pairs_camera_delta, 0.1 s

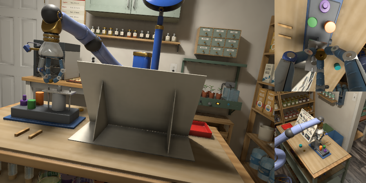R -355 -50 785, -10 98 19, 39 -13 91, 20, tips 0 -18 146, 18 9 147, -14 9 145. Base. Camera 313, 11 -98 -18

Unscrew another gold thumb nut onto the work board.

position x=+3 y=-2 z=+34 rotation rx=-1.0 ry=+9.8 rz=+1.8 grip=-15 thumb thumb_x=+0 thumb_y=+7 thumb_z=-3 index index_x=-9 index_y=-7 index_z=-5 middle middle_x=+5 middle_y=-2 middle_z=-2 | base forward=+0 left=+0 turn_left=+0.0
